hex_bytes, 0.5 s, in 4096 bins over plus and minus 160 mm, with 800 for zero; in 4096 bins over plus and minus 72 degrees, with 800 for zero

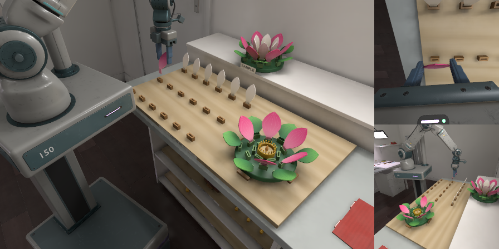R -104 434 966, -3 100 -3, 69 0 -73, 52. Base. Camera 549, -1 63 77, 100 2 0

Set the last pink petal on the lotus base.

656CD668D7EB80D4DA8B8800800800
